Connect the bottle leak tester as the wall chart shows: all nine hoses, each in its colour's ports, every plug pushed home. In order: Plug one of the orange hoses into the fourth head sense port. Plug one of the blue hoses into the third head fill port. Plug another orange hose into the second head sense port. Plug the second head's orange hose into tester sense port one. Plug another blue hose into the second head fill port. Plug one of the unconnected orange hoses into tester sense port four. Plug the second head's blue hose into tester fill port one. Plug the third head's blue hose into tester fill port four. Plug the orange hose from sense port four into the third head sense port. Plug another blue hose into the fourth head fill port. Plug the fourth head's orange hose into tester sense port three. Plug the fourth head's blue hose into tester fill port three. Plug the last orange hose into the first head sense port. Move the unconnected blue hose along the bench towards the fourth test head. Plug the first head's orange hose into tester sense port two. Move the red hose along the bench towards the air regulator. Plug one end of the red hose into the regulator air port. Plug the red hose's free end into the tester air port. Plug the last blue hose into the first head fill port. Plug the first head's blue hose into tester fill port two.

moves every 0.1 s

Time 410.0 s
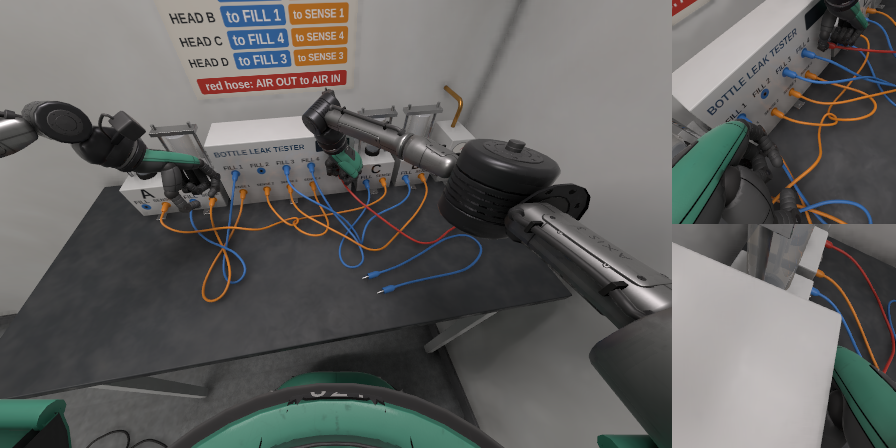C550 R504609378467592521594533505000t513537604i519558608m506545562r490543556l478542551e549549301 L435589333523594474466483408014t517473606i517433607m507456574r490460566l479461560e377534249 E500547

R499495506
R500496506
R501498506
R501500506
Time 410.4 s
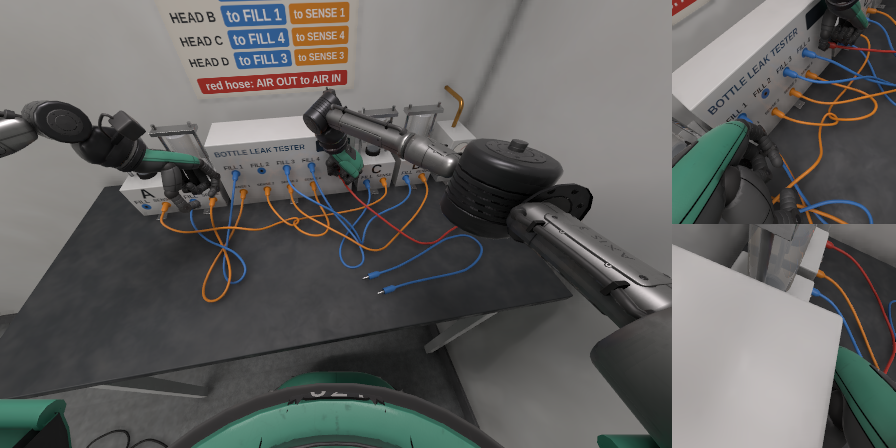C550 R504609378467592521594533505000t513537604i518557608m506545562r490543556l478542551e550549301 L435589333523594474466483408014t517473606i517433607m507456574r490460566l479461560e377534249 E500547

R500502506
R499503506
R498503505
R496502505
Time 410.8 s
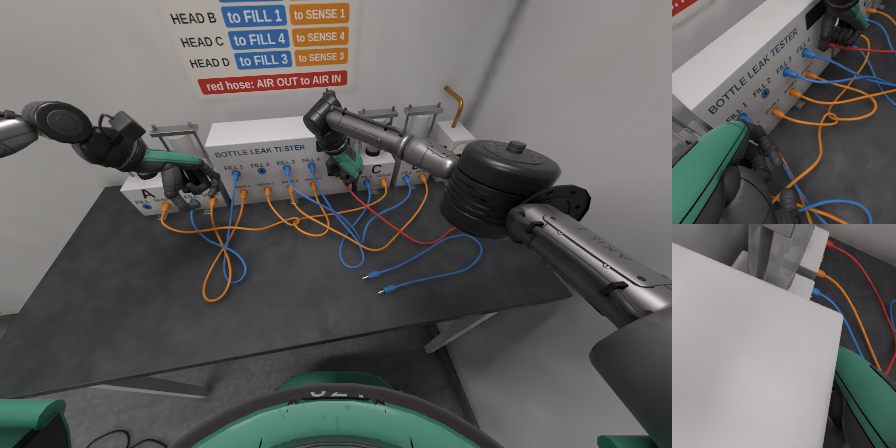C550 R504610379467592522594533505000t513537604i519557608m506545562r490543556l478542551e549549302 L435589334523594474466483408014t517473606i517433607m507456574r490460566l479461560e377534250 E500547

R495500505
R496499505
R498498502
R500499499
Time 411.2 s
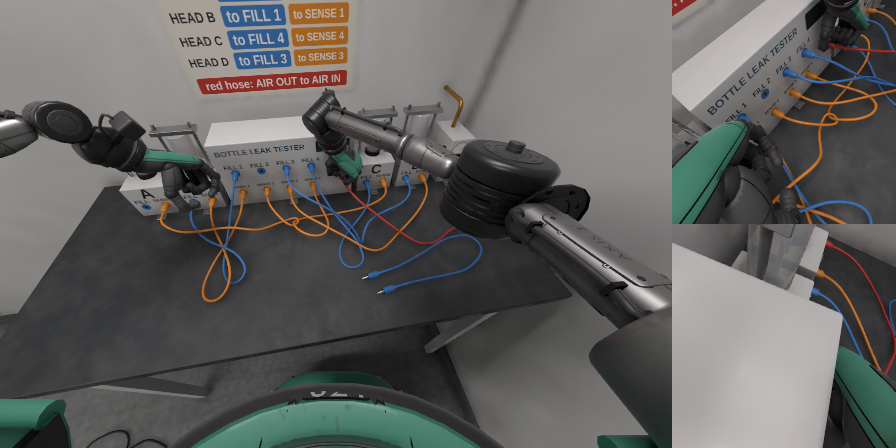C550 R504609378467592522594533505000t513537604i519558608m506545562r490543556l478542551e550549301 L435589333523594474466483408014t517473606i517433607m507456574r490460566l479461560e377534249 E500547

R501499497
R502499496
R501499496
hold
